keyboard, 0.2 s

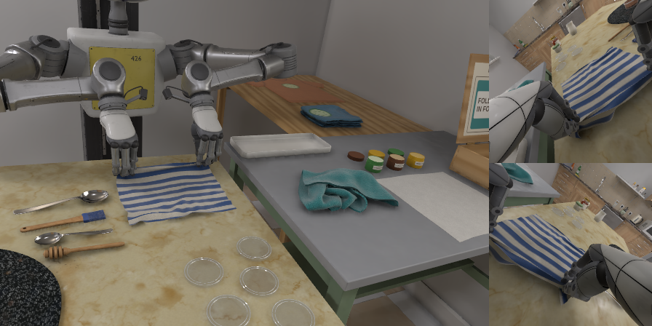R -237 447 808, 1 100 0, 48 0 -87, 0, tips 17 43 135, 27 54 136, 6 53 135, -12 52 132. L -61 447 904, 0 100 -1, -49 1 87, 0, tips 17 -41 135, 26 -52 135, 6 -52 136, -11 -51 131. Base. Camera 1245, 6 44 90, 99 -13 0

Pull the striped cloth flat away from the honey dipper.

R> a9 f9 w17 L> a9 f8 w16
